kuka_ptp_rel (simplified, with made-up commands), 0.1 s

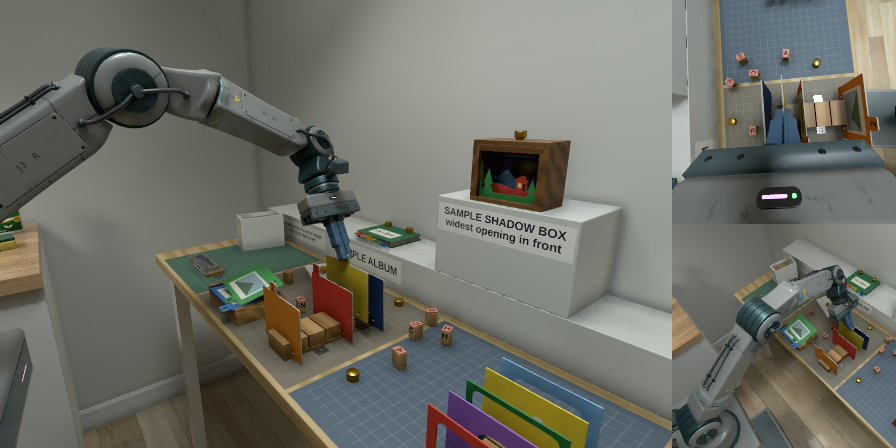R joints -5 48 11 66 -40 75 -69, 701 10 152, 4 -50 -86, -100 -8 0, 1. Torso joints 474. Base. Camera 317 -604 408, 49 83 -26, 86 -52 -2

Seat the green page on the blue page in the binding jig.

PTP_REL {A1 -0.02, A2 -0.01, A3 -0.02, A4 0.25, A5 -0.02, A6 -0.18, A7 0.16}
GRIP(0.0)
